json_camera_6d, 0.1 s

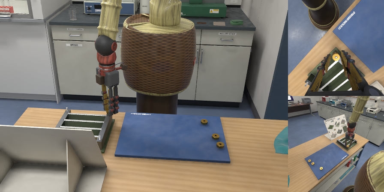R -145 50 1319, 0 88 48, 67 36 -65, 38. Base. Camera 749, 0 -88 -48
{"arm": {"position": [-0.145, 0.050, 1.319], "rotation": [0.744, -0.317, 0.588, 0.668, 0.358, -0.653], "gripper": 0.038}, "base": [0.000, 0.000, 0.000]}

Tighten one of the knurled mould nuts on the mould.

{"arm": {"position": [-0.146, 0.050, 1.319], "rotation": [0.336, -0.450, 0.827, 0.942, 0.163, -0.293], "gripper": 0.038}, "base": [0.000, 0.000, 0.000]}
